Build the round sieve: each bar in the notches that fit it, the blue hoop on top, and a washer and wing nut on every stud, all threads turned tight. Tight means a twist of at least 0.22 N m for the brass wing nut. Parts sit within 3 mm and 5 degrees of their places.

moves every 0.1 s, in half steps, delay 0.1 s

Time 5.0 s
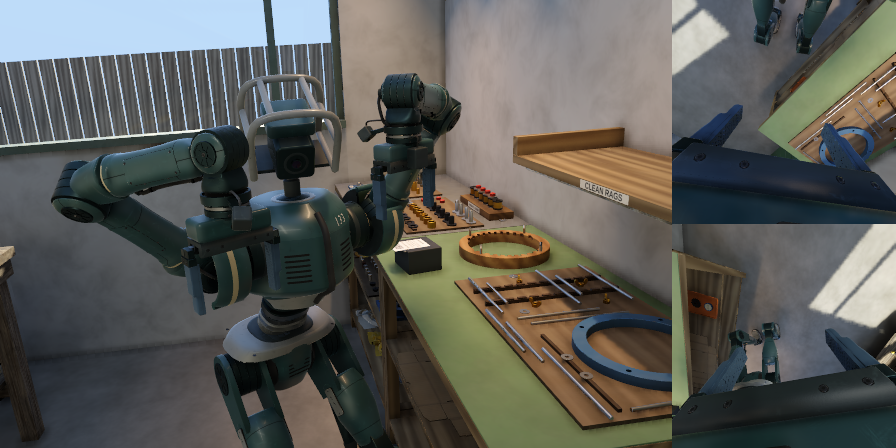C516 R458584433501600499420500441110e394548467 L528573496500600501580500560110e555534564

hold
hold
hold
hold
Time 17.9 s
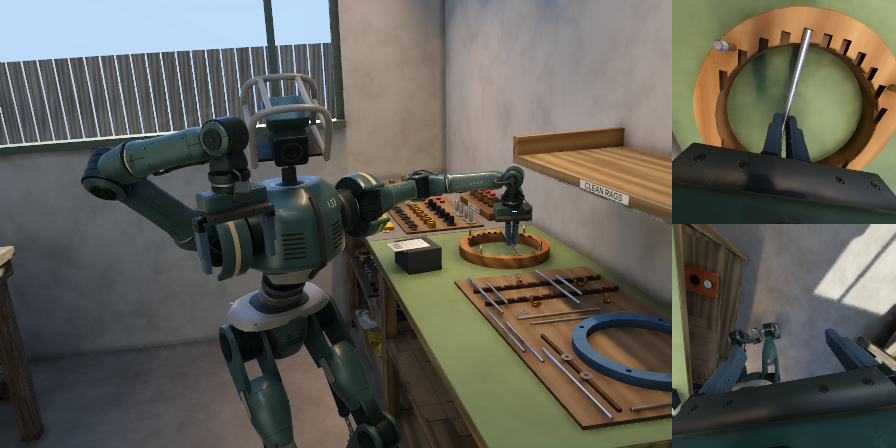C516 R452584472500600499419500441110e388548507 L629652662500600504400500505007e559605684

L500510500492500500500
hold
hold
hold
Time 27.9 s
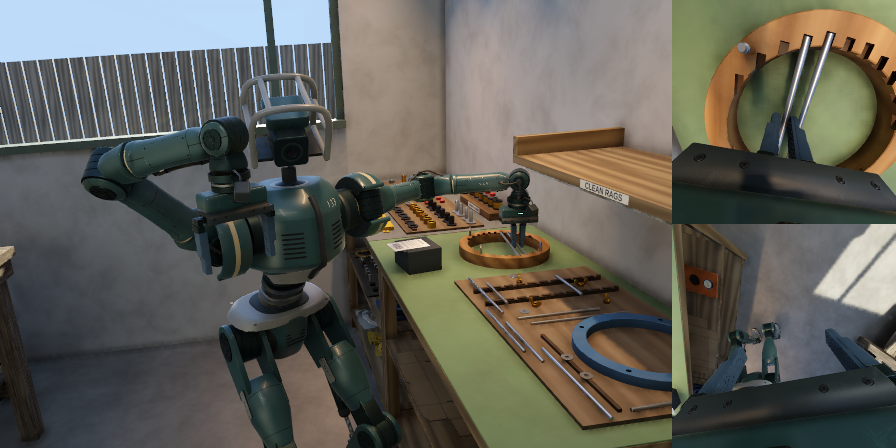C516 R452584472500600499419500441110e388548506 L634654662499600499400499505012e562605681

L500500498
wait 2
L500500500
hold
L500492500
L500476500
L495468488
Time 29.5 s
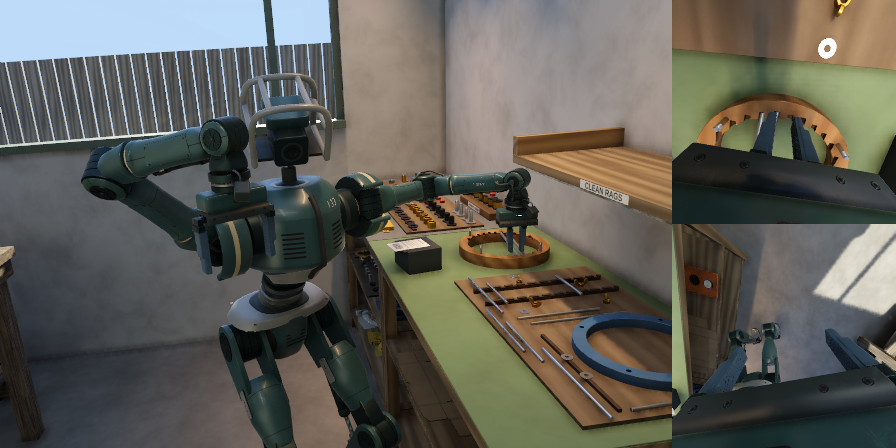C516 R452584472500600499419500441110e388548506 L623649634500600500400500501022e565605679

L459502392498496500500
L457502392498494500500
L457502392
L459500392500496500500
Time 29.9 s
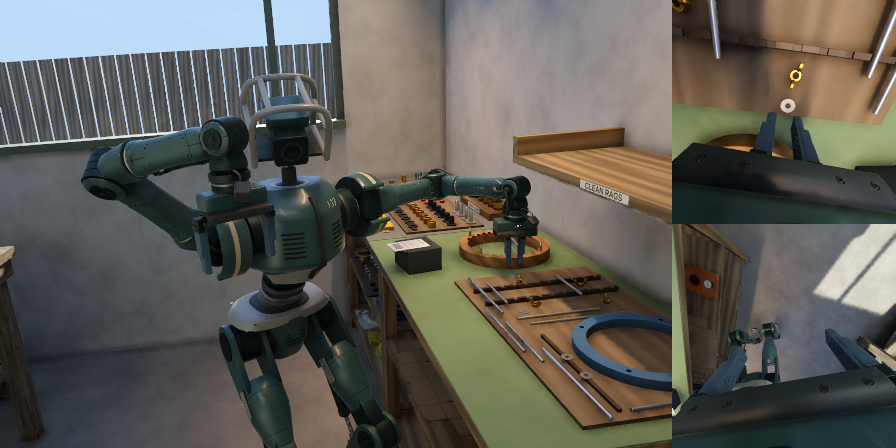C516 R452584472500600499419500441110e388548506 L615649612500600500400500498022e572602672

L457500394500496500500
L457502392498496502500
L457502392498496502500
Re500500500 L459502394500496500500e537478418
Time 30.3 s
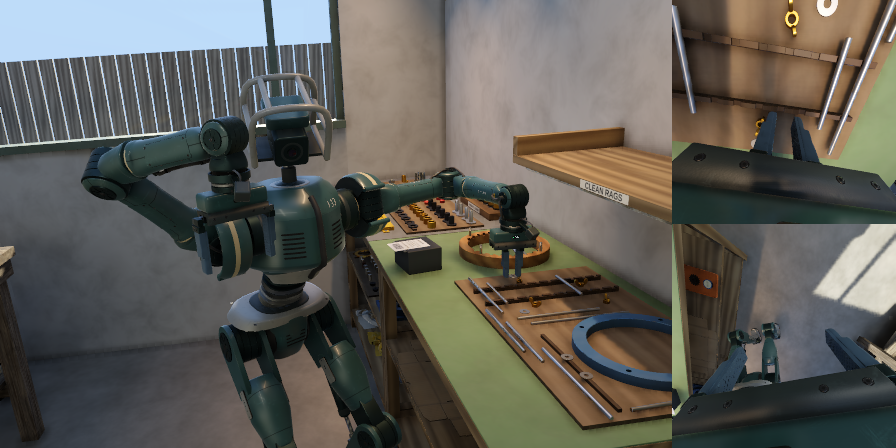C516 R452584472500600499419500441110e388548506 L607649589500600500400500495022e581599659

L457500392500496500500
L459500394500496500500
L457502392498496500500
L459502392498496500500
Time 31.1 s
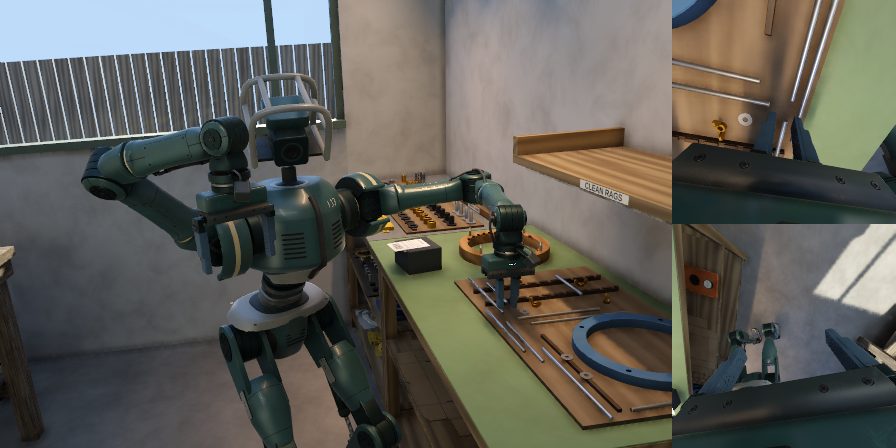C516 R452584472500600499419500441110e388548507 L591650545500600501401500488022e591593619

L478500443e493496446
L488500467500498500500
hold
L498500498
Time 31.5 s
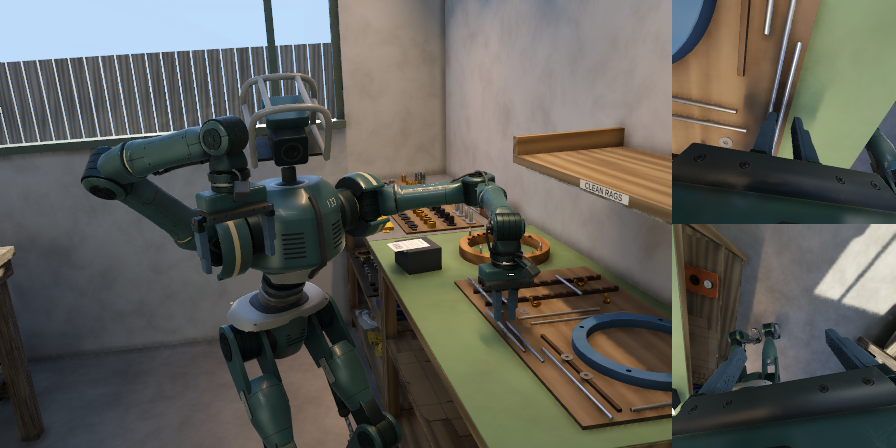C516 R452584472500600499419500441110e388547507 L586650532500600500401500487022e590592607

hold
hold
hold
hold
L504512502500502500491
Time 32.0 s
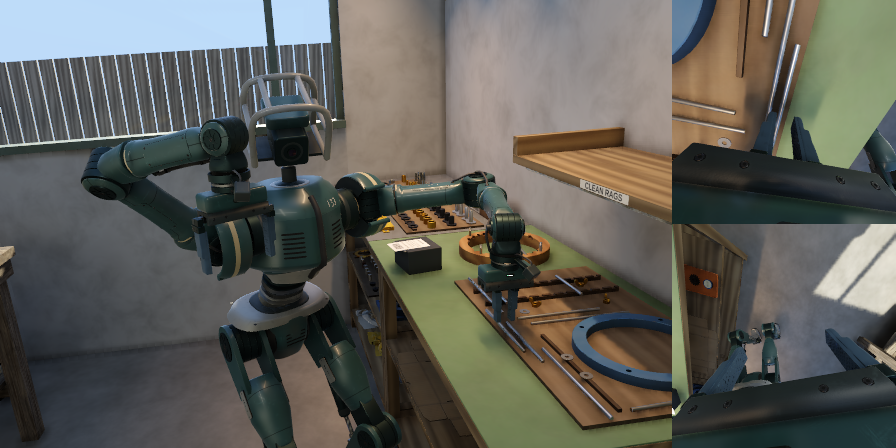C516 R452584472500600499419500441110e388548506 L586650532500600500401500486022e590592607

L506524504
L506532506
L504530502
L500526500
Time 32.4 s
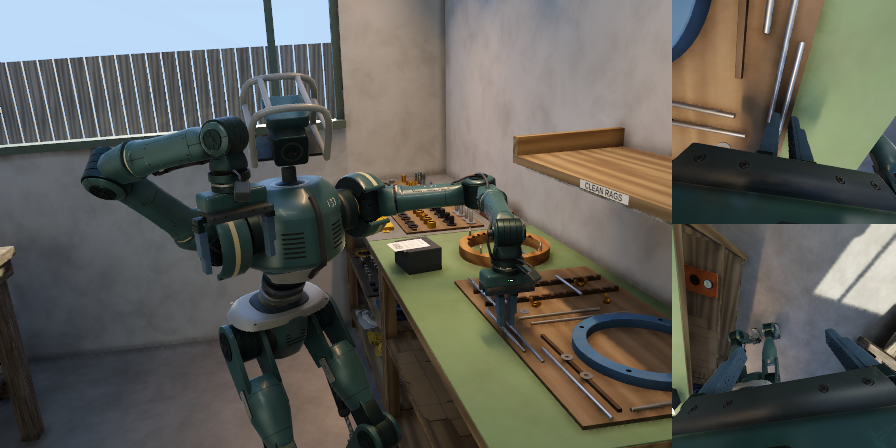C516 R452584472500600499419500441110e388548506 L587654533500600500401500487013e590593607

L500522500
L500518500
L502516500500500500487
hold
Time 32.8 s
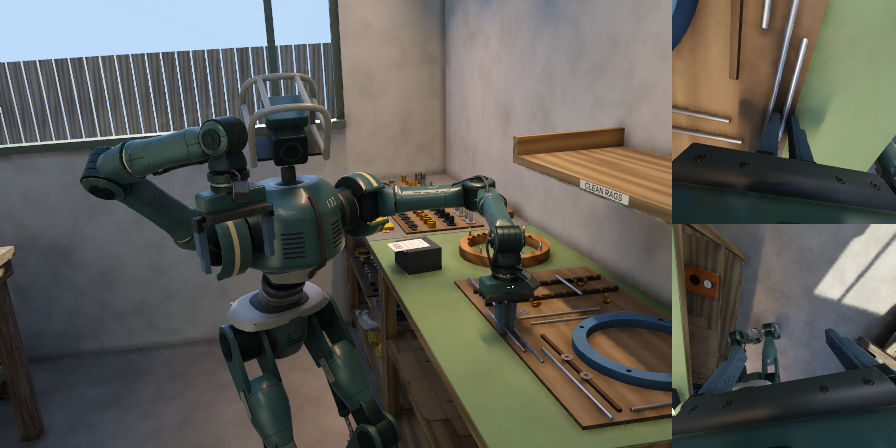C516 R452584472501600499419500441110e388548506 L587658533500600500401500487013e590595607

hold
hold
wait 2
L500482502
L505462510
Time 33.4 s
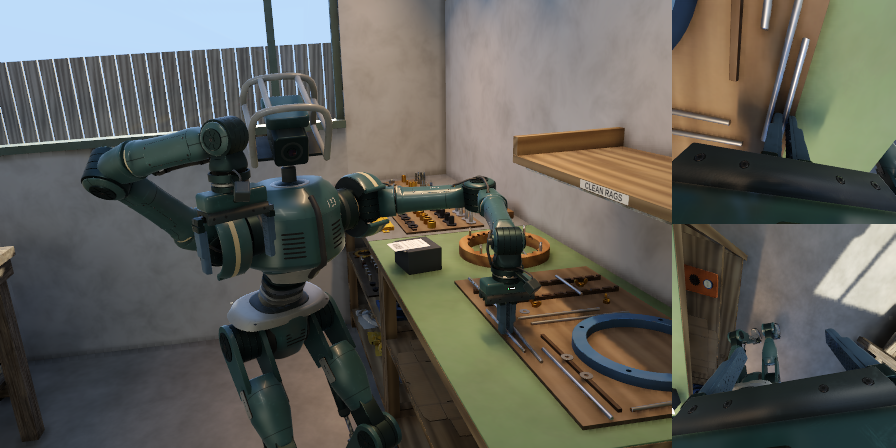C516 R452584472500600499419500441110e388548506 L587658533500600500401500487007e590595607

L514456535500502500500
L526468563
L538482588500504500500
L544490599502504500500
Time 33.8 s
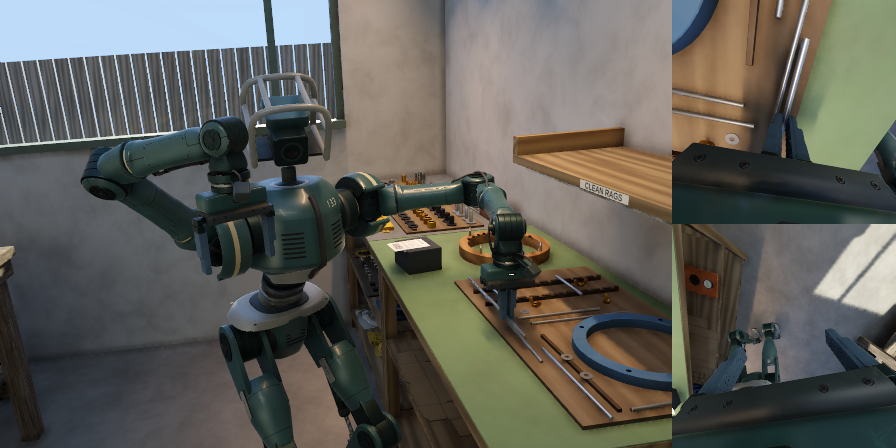C516 R452584472500600499419500441110e388548506 L589651540500600500401500488007e591593614

L547494607502504500500
L545496607502504500500
L545496607502504500500
L545494607502504500500
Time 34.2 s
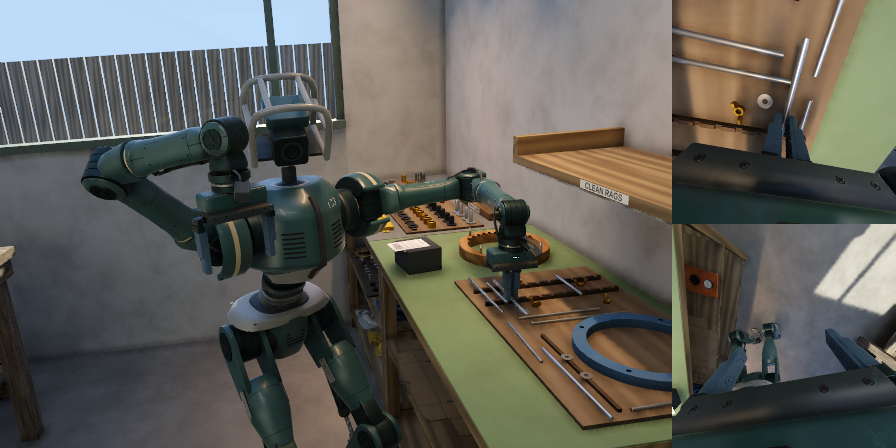C516 R452584472500600499419500441110e388548506 L598650561500600500400500491007e590595635

L545494605502504500500
L545496607502504500500
L545496607502504500500
L545496607502504500500
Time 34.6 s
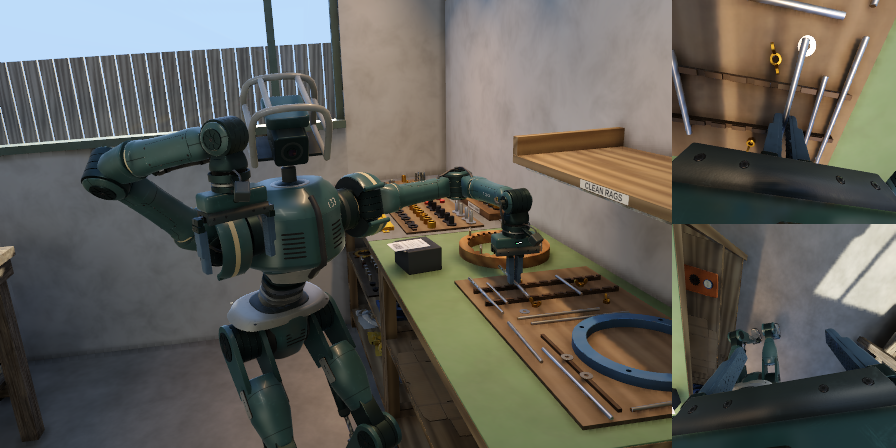C516 R452584472500600499419500441110e388548506 L607649583500600501400500494007e584598654

L545494605502504498500
L547496607502504498500
L545496607502504500500e463518546
L545496607504504500500e466518538
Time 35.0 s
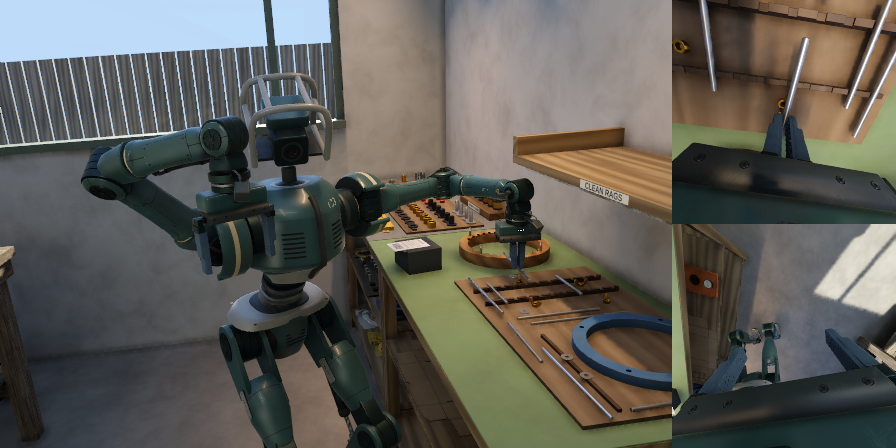C516 R452584472500600499419500441110e388548506 L616648606501600502400501497007e576600668

L545494607e470518534
L545494607502504500500e472512530
L545496607502504500500e477508523
L547494607502504500500e479506519
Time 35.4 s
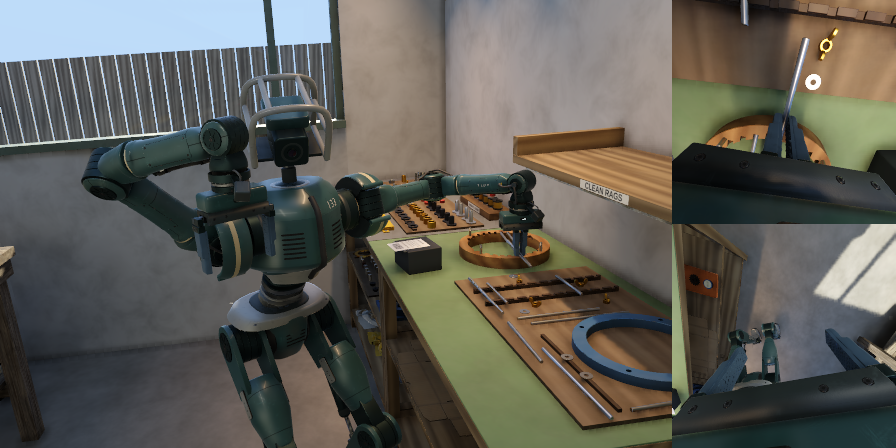C516 R452584472500600499419500441110e388548507 L624647628500600503400500500007e569604675

L545494607502504500500e487502513
L545494605502504500500e492500506
L542496598502504498500e498498502
L537498586502504498500e502500498
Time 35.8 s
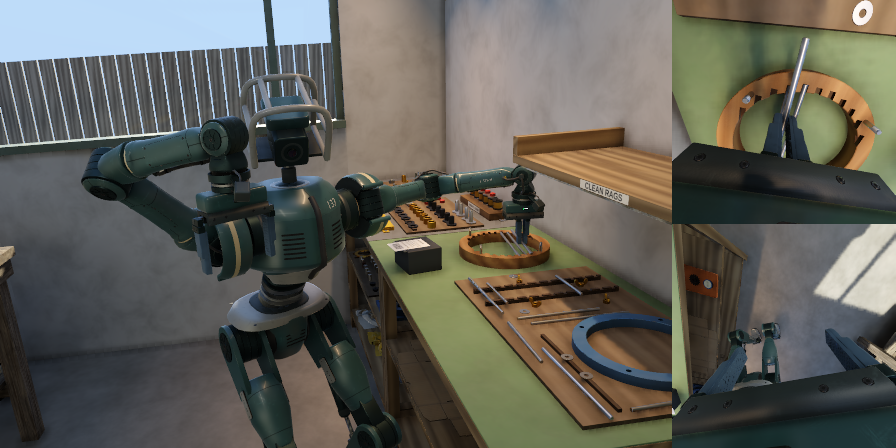C516 R452584472500600499419500441110e388548507 L633646651499600503400499503007e566604678

L526508559
L514518529
L505516510
L502506502502500500500
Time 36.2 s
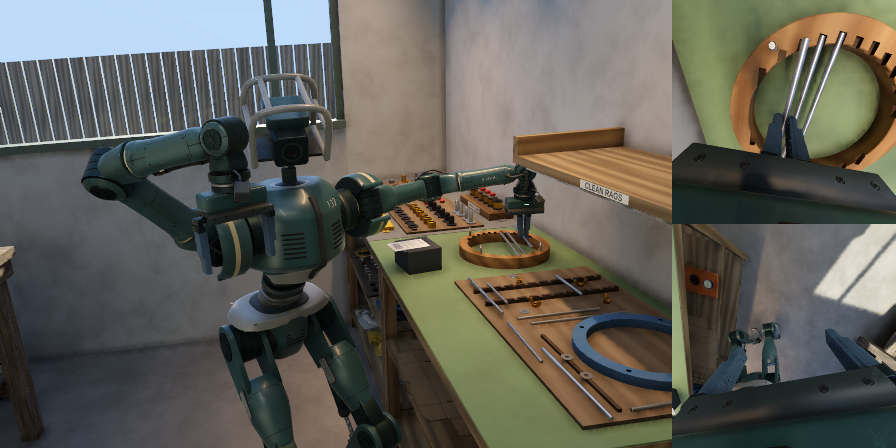C516 R452584472500600499419500441110e388548507 L639648664500600504400500504007e566604678

hold
hold
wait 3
L500498498
hold
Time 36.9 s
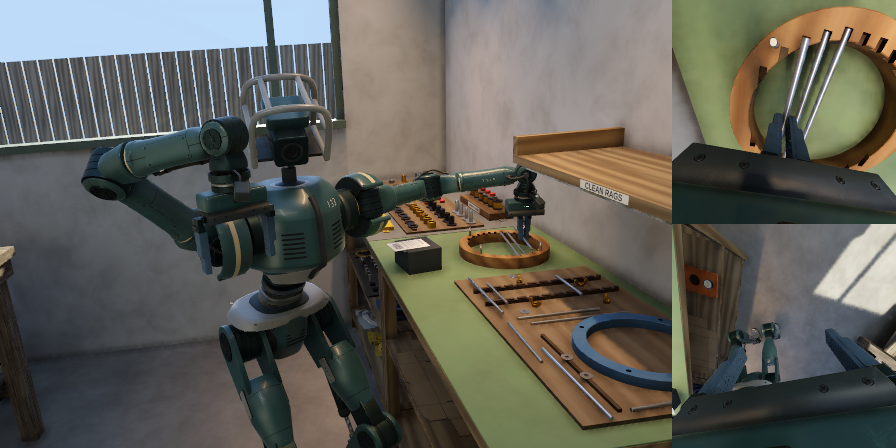C516 R452584472500600499419500441110e388548507 L639649664500600505400500504007e567604678

L500498498
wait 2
L500510500
L498518500498502502500
L498520498
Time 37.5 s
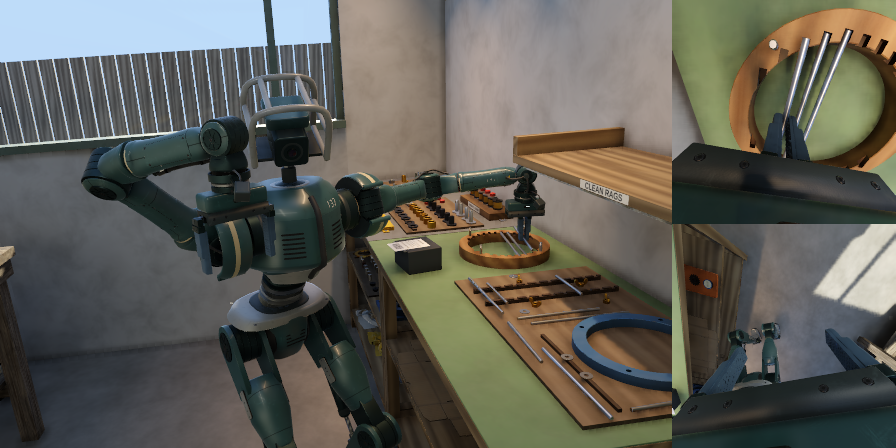C516 R452584472500600499419500441110e388548507 L639650664500600504400500504007e567604678

L500514496496500500500
L500512496494500500500
L500510500492500500500
L500506500
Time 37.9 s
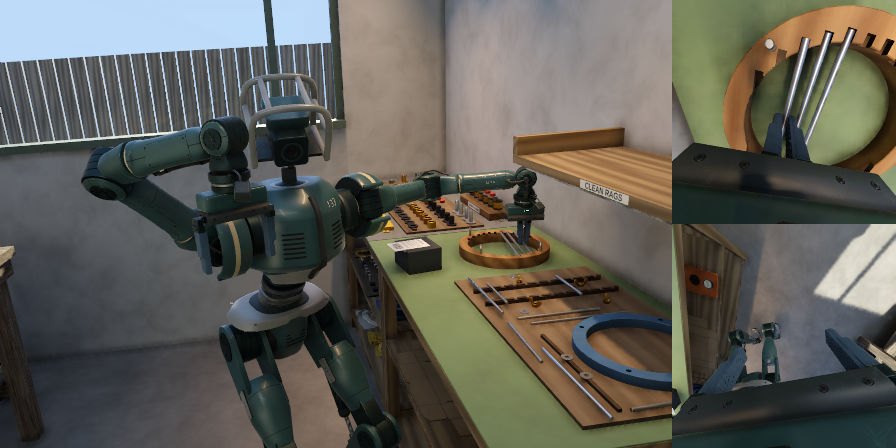C516 R452584472500600499419500441110e388548507 L639653663499600501400499505007e566604678

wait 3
L500500500
hold
hold
L500500500500500500510
L500500500500500500505
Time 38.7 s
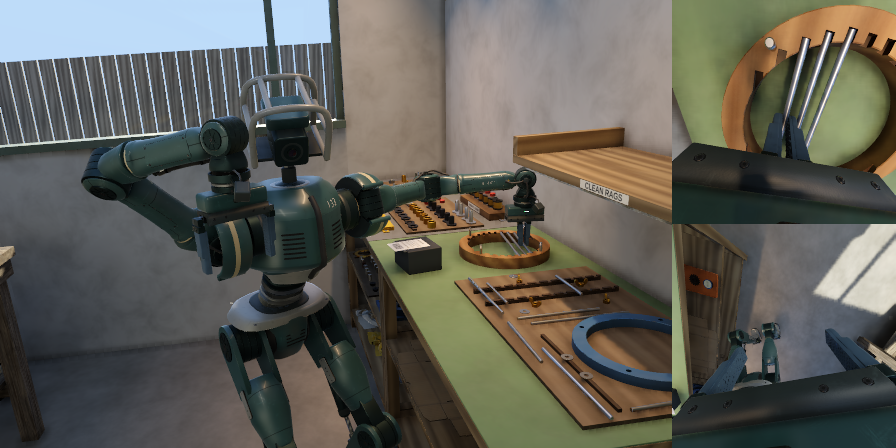C516 R452584472500600499419500441110e388548507 L639654663499600499400499505007e566605678

hold
hold
hold
hold
L500484500
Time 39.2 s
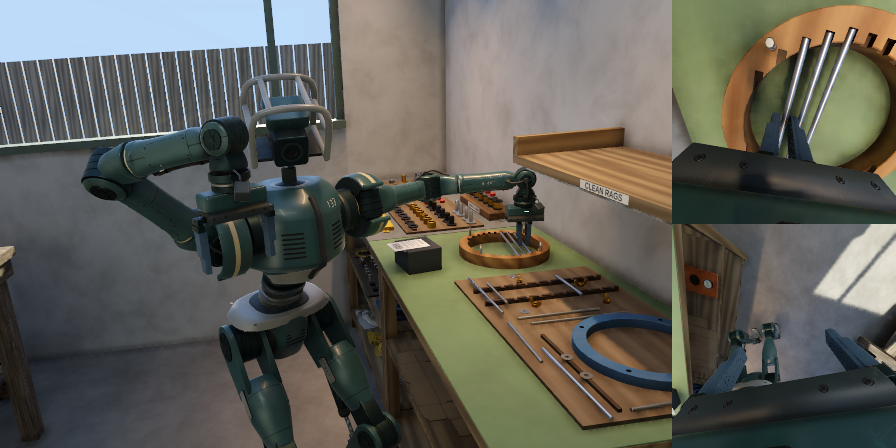C516 R452584472500600499419500441110e388548507 L639654663499600499400499505012e566605678

L498470496
L492472474500498500500
L487484449500496500500
L483494421500494500500
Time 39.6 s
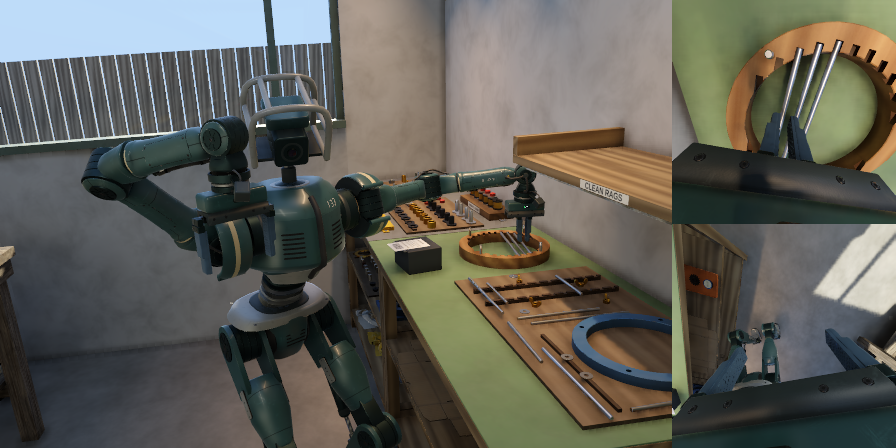C516 R452584472500600499419500441110e388548507 L638649660499600500400499504012e566604678

L480498401500494500510
L481502389500494500500e519500479
L487502385500492500500
L495500384498492500500
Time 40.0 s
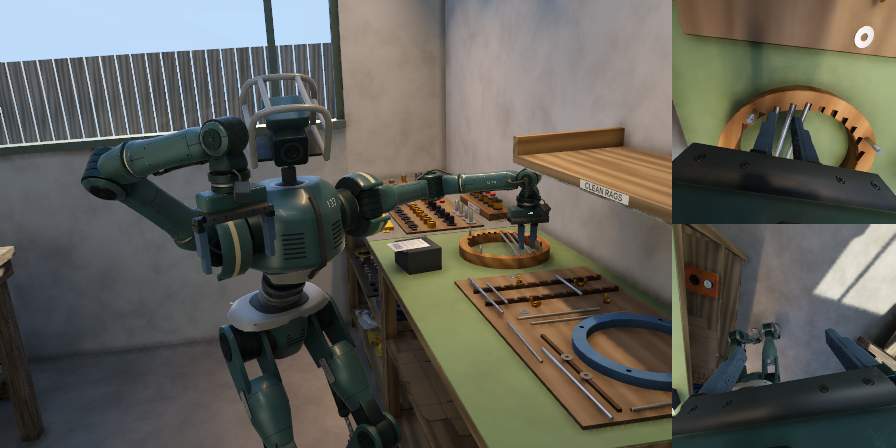C516 R452584472500600499419500441110e388548507 L634649640499600500400499500022e569604676

L499502386498492500500
L505502385500492500500
L513502385500492500500
L521504386500492500500
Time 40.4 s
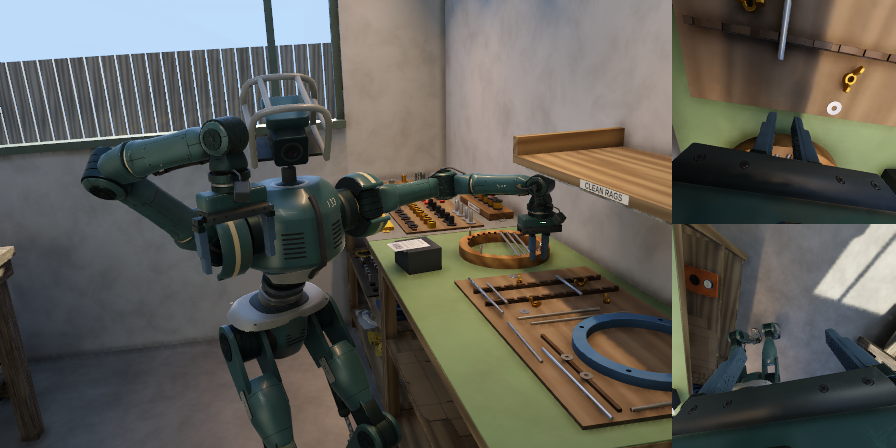C516 R452584472500600499419500441110e388548506 L635649616500600501400500494022e577600666

L525504390498492500500
L528502398498494500500
L531502412500494498500e529482414
L524502432
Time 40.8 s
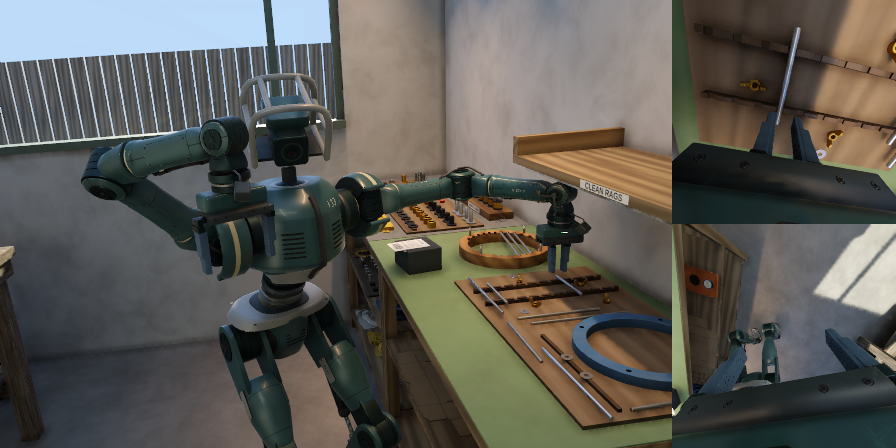C516 R452584472500600499419500441110e388548507 L641649594499600500401499488022e587597648

L517500455500498498500
L509502479
hold
hold
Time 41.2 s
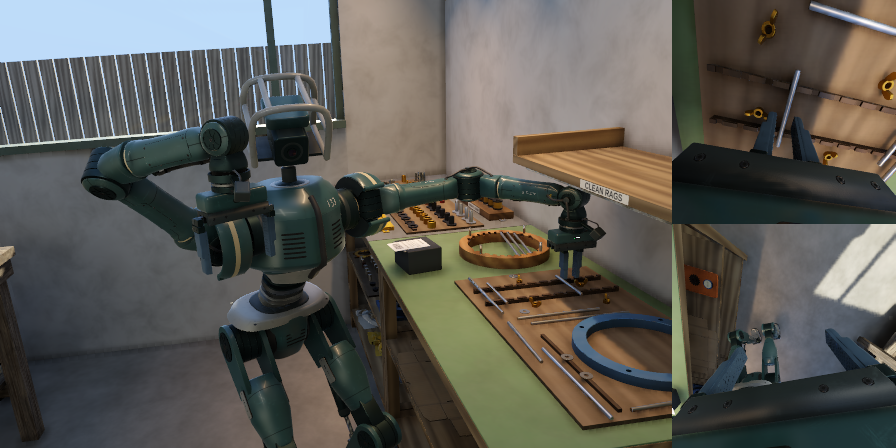C516 R452584472500600499419500441110e388548506 L644650586500600500401500487022e590595637

hold
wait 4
L500500502
hold
hold
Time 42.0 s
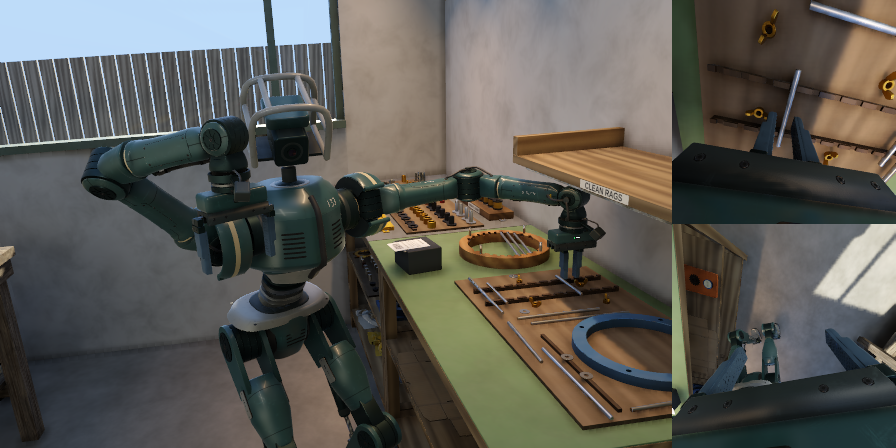C516 R452584472500600499419500441110e388548506 L644650586500600500401500487022e590595637

hold
L498510498
L494522496
L494530496
L498526498
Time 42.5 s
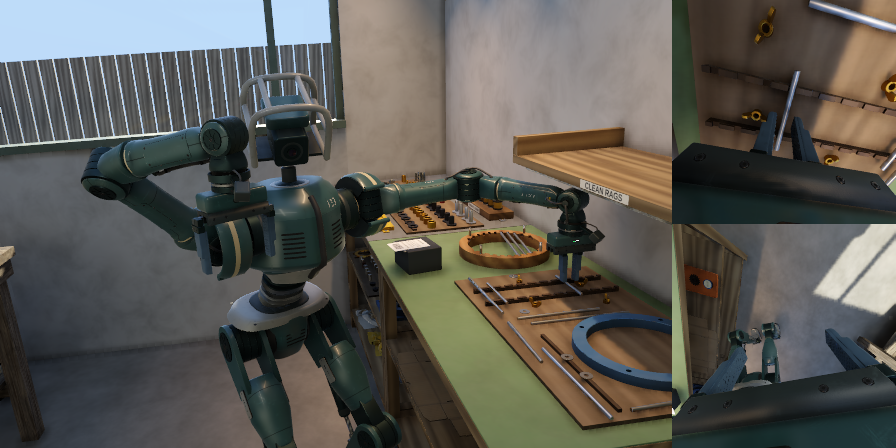C516 R452584472500600499419500441110e388548506 L643652586500600500401500487022e590595637

L500516500
hold
hold
L500500502500498500478
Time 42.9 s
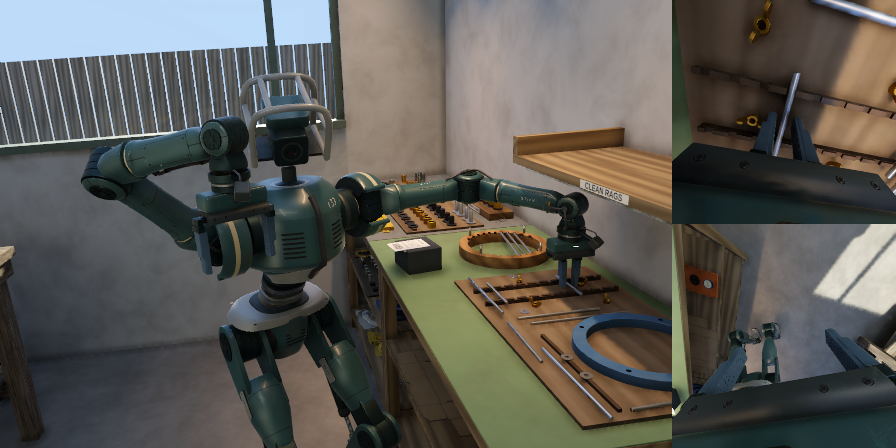C516 R452584472500600499419500441110e388548506 L643655586500600500401500487022e590596637

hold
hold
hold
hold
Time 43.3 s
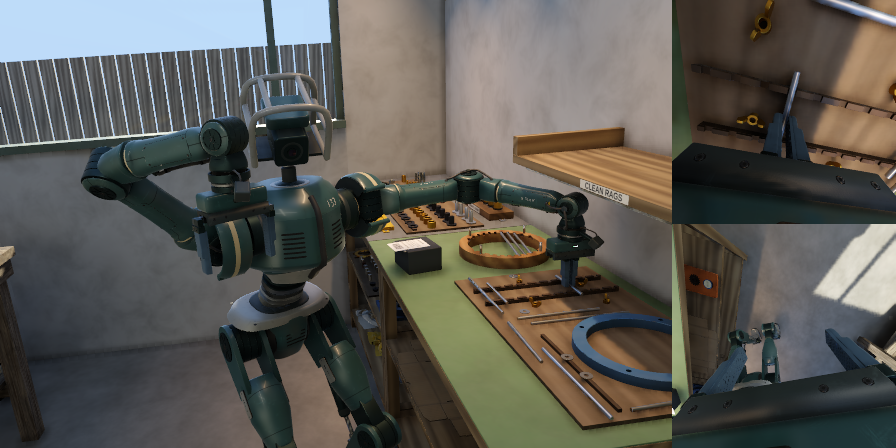C516 R452584472500600499419500441110e388548506 L643655586500600500401500486007e590597637

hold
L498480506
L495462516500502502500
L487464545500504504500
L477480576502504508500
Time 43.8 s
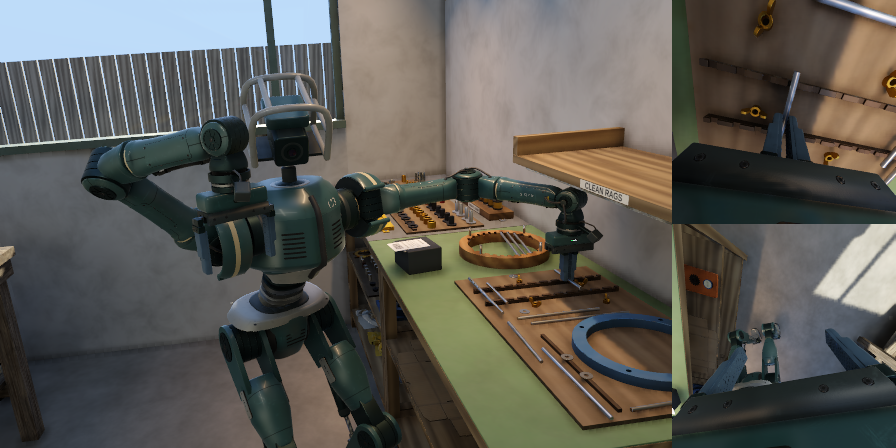C516 R452584472500600499419500441110e388548506 L643651588499600500401499487008e589596639

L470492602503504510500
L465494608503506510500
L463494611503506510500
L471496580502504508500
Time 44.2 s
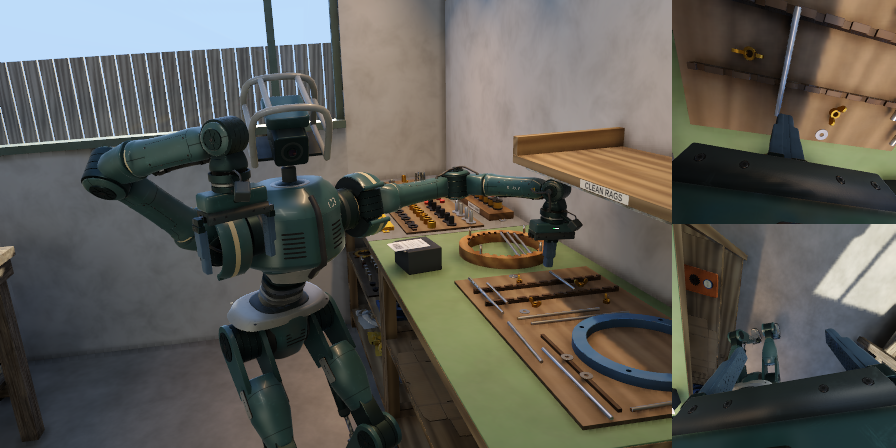C516 R452584472500600499419500441110e388548506 L636649608494600502401494491000e584597654

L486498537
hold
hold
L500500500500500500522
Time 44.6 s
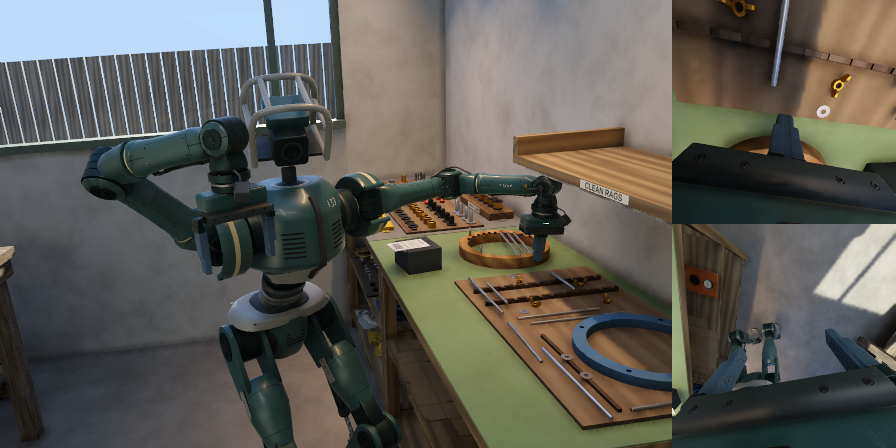C516 R452584472500600499419500441110e388548506 L633648616491600503401491492000e580599661

hold
hold
hold
hold
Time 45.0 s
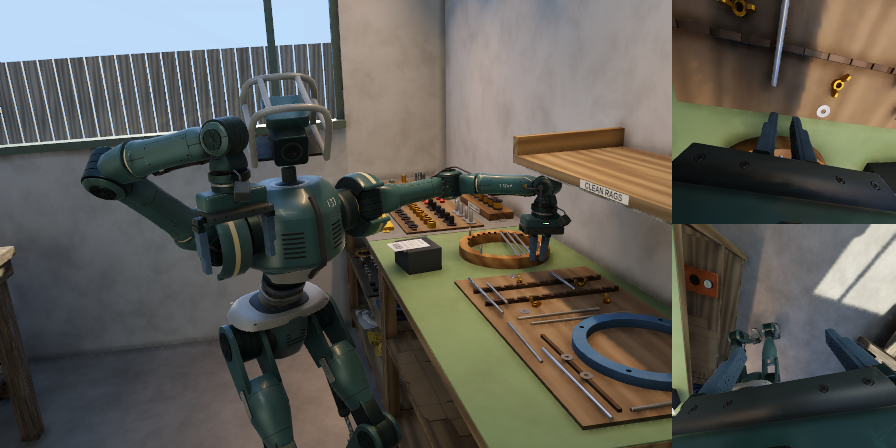C516 R452584472500600499419500441110e388548506 L633648616491600502401491492022e580599661

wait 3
L503490488500500498500
L508482471
L518488443498498494500
L527504418498496492500
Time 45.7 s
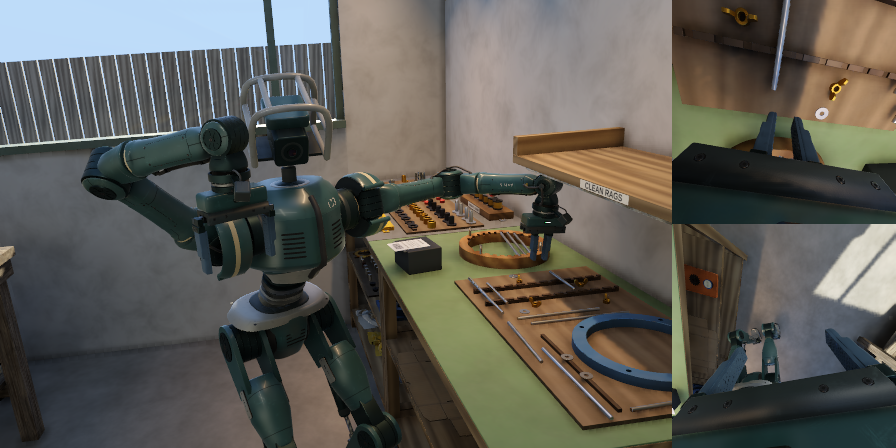C516 R452584472500600499419500441110e388548506 L634646613492600502401492492022e581598660

L528512408497496490500
L527514416498496492500
L520510437498496492500
L513506457
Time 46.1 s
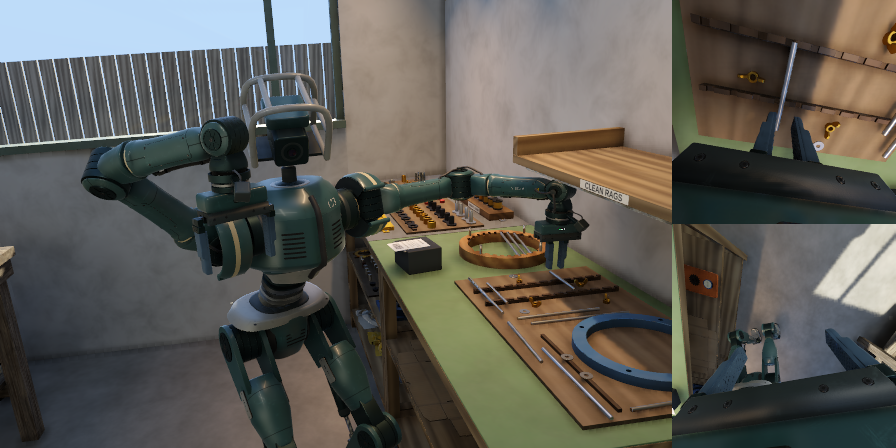C516 R452584472500600499419500441110e388548506 L640648597497600501401498489022e587597647

L507502478
hold
hold
hold
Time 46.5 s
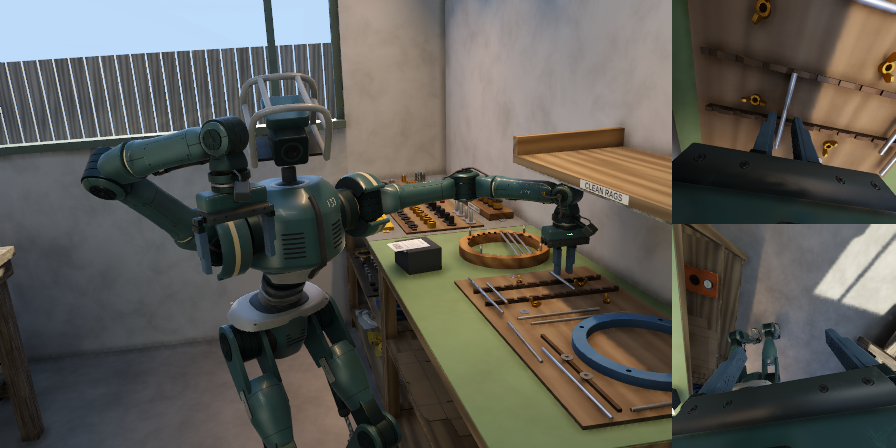C516 R452584472500600499419500441110e388548506 L641649591500600500401500488022e588597643

hold
hold
L500512496500498498500
L501524492
L502530494500498500500
